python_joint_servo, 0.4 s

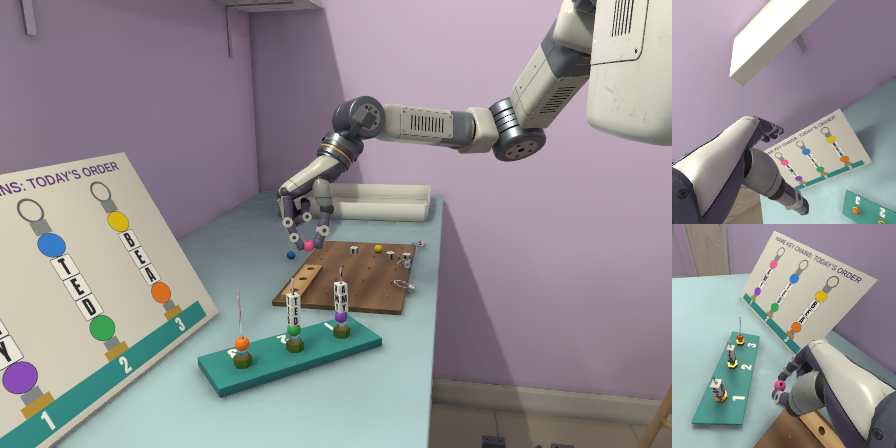R joints 19 49 -31 111 62 -57 16, 489 -180 130, -14 31 -94, 91 42 1, 5, tips 15 31 124, 16 59 125, 7 44 63, -10 41 57, -22 41 51. L joints 101 10 -71 77 62 -97 61, 624 -19 495, 0 0 -100, -100 0 0, 96, tips 15 12 123, 21 -106 124, 4 -106 125, -13 -107 122, -28 -104 102. Torso joints 790. Camera 281 565 364, 21 -94 -26, -98 -21 -2
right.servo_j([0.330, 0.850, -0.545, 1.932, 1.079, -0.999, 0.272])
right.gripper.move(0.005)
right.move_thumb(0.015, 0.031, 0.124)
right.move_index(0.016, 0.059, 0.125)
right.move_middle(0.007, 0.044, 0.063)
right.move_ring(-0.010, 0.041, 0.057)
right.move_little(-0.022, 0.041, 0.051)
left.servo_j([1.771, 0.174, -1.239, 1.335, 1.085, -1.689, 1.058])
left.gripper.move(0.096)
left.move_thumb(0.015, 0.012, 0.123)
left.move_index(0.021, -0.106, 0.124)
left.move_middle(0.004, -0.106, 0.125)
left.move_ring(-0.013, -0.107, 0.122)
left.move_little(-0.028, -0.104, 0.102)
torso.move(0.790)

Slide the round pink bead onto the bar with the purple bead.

right.servo_j([0.309, 0.801, -0.607, 2.141, 0.929, -1.094, 0.442])
right.gripper.move(0.000)
right.move_thumb(0.016, 0.042, 0.121)
right.move_index(0.018, 0.048, 0.121)
right.move_middle(0.007, 0.045, 0.062)
right.move_ring(-0.010, 0.043, 0.056)
right.move_little(-0.021, 0.041, 0.051)
